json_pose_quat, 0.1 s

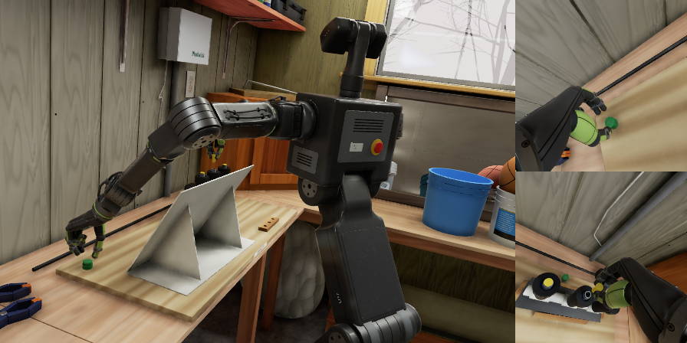R 554 129 241, 0 0 -100, 92 38 0, 2, tips 15 39 125, 24 61 126, 6 51 125, -10 41 61, -22 40 55. L 227 670 66, 0 0 -100, -76 -65 0, 32, tips 14 -23 124, 23 -70 126, 6 -70 125, -10 -40 66, -21 -39 60. Base. Camera -830 901 584, 79 -56 -24, -55 -83 12
{"right": {"position": [0.554, 0.129, 0.241], "rotation": [0.001, 0.556, 0.831, 0.000], "gripper": 0.002, "thumb": [0.015, 0.039, 0.125], "index": [0.024, 0.061, 0.126], "middle": [0.006, 0.051, 0.125], "ring": [-0.010, 0.041, 0.061], "little": [-0.022, 0.040, 0.055]}, "left": {"position": [0.227, 0.670, 0.066], "rotation": [0.000, 0.908, -0.419, 0.000], "gripper": 0.032, "thumb": [0.014, -0.023, 0.124], "index": [0.023, -0.070, 0.126], "middle": [0.006, -0.070, 0.125], "ring": [-0.010, -0.040, 0.066], "little": [-0.021, -0.039, 0.060]}, "base": [0.000, 0.000, 0.000]}

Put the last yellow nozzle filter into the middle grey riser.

{"right": {"position": [0.553, 0.128, 0.240], "rotation": [-0.006, 0.556, 0.831, 0.015], "gripper": 0.000, "thumb": [0.017, 0.044, 0.123], "index": [0.023, 0.056, 0.125], "ring": [-0.010, 0.040, 0.061], "little": [-0.021, 0.040, 0.055]}, "left": {"position": [0.227, 0.670, 0.065], "thumb": [0.015, -0.023, 0.124], "index": [0.023, -0.071, 0.126], "middle": [0.006, -0.071, 0.125], "little": [-0.020, -0.039, 0.059]}}
